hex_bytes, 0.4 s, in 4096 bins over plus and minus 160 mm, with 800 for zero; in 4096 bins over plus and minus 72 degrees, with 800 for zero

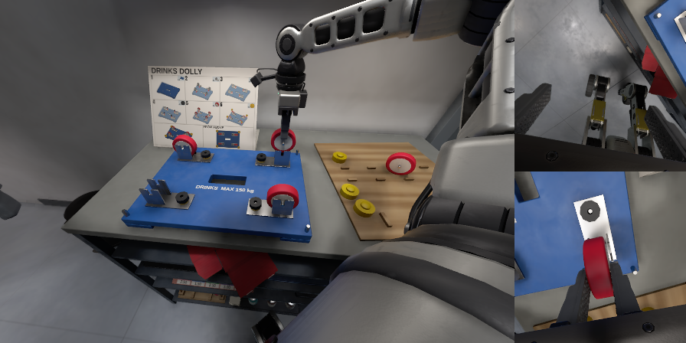R 79 249 450, 0 100 0, 10 0 99, 24. L -327 152 80, 0 100 0, 83 0 56, 110. Base. Head -34 42. Camera 1260, 0 67 74, 100 0 0

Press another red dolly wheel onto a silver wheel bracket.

8017FD898800800800FF3800800800800800800000800800800800800
